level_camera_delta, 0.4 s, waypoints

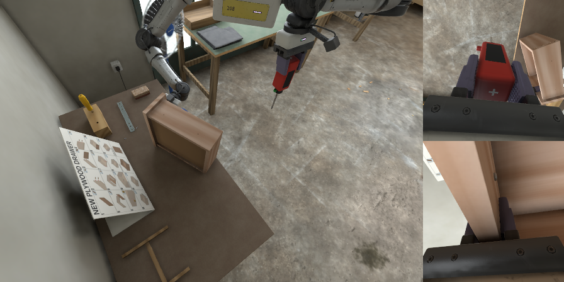R -204 721 595, -51 1 -86, 86 6 -51, 18. L 251 366 502, 13 98 -15, -89 4 -46, 42. Base. Camera 1700, 4 85 53, 100 -5 0

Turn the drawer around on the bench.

R492507502497501497482 L499499499500500500490 B500500500
